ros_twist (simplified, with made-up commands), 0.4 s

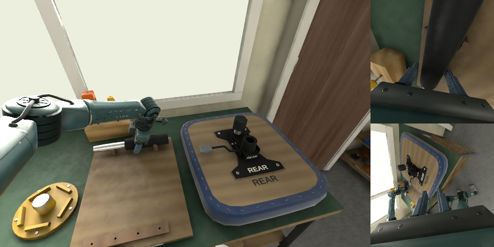R 405 -418 292, 34 54 -77, -33 -70 -63, 24. L 588 315 48, 6 41 -91, -89 -38 -23, 66. Base. Head 11 38. Camera 114 16 557, 77 15 -61, 19 -98 0

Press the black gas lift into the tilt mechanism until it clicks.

right_twist: {linear: {x: 0.000, y: 0.000, z: 0.000}, angular: {x: 0.00, y: 0.00, z: 0.00}}
right_gripper: {position: 0.024}
left_twist: {linear: {x: 0.002, y: 0.005, z: -0.012}, angular: {x: 0.00, y: 0.00, z: 0.00}}
left_gripper: {position: 0.066}
cmd_vel: {linear: {x: 0.000, y: 0.000}, angular: {z: 0.000}}
head: {pan: 0.00, tilt: 0.00}
